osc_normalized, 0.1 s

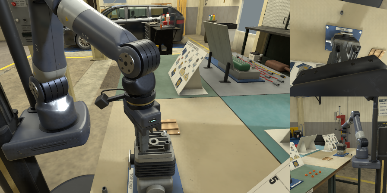R 328 -375 189, 0 0 -100, -18 98 0, 13. Base. Camera 243 -713 505, 25 86 -46, 96 -29 -3

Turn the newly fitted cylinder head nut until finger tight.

[0.000, 0.005, 0.000, -0.009, 0.013, -0.349, 0.84, 0.000, 0.000, 0.000]
